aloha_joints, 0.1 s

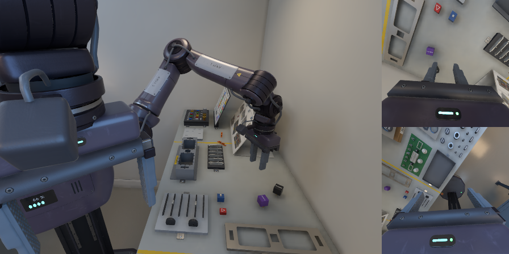R joints 166 -13 -139 70 -21 91 -159, 436 79 355, 0 0 -100, 0 -100 0, 110. L joints 16 138 -33 103 -68 42 -13, 293 571 141, 0 0 -100, -97 23 0, 40. Torso joints 622. Base. Camera 621 86 536, -76 49 -43, 55 83 -2
[0.280, 2.412, -0.585, 1.804, -1.179, 0.730, -0.221, 0.36, 2.896, -0.230, -2.424, 1.220, -0.374, 1.587, -2.769, 1.00, 0.622, 0.000, 0.000, 0.000]

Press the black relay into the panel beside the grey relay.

[0.196, 2.338, -0.557, 1.699, -1.178, 0.704, -0.117, 0.36, 2.896, -0.230, -2.424, 1.220, -0.374, 1.588, -2.768, 1.00, 0.622, 0.000, 0.000, 0.000]
